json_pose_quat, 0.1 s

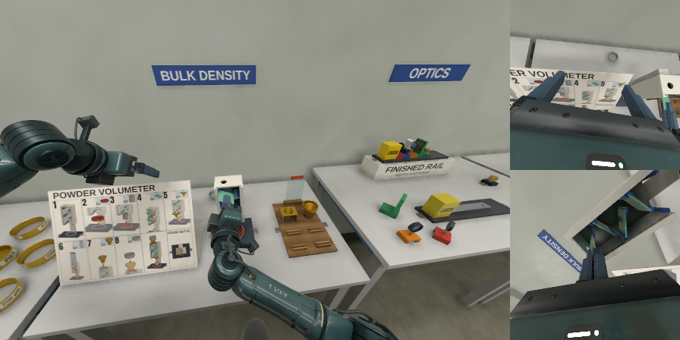R 508 91 243, 99 14 0, -6 41 -91, 1. L 507 336 344, 70 0 -72, -2 -100 -1, 106. Base. Camera 118 0 606, 84 0 -54, 0 -100 0
{"right": {"position": [0.508, 0.091, 0.243], "rotation": [0.619, -0.424, 0.567, -0.341], "gripper": 0.001}, "left": {"position": [0.507, 0.336, 0.344], "rotation": [0.003, -0.926, 0.012, -0.376], "gripper": 0.106}, "base": [0.000, 0.000, 0.000]}

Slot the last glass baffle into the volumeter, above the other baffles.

{"right": {"position": [0.518, 0.091, 0.242], "gripper": 0.000}}
